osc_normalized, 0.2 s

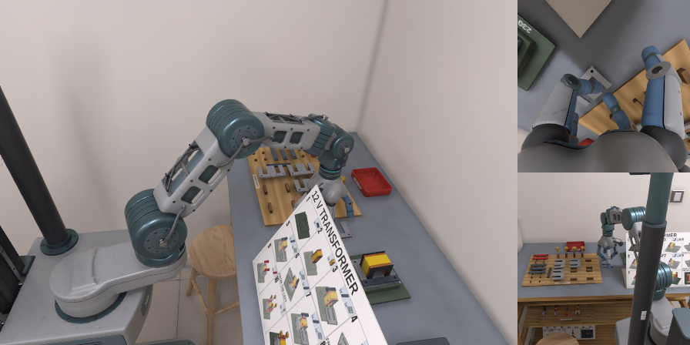R 660 178 63, 0 0 -100, -3 100 0, 8, tips 0 -16 155, 91 0 159, 0 11 152, -91 0 159. Base. Camera 355 -507 764, 13 79 -60, 99 -15 2

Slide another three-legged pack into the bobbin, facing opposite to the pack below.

[0.000, 0.000, 0.000, 0.000, 0.000, 0.000, 1.00, 0.000, 0.095, -0.050, 0.073, 0.000, -0.031, 0.000, -0.134, -0.080, -0.065, 0.000, -0.030, 0.000, 0.000, 0.000]
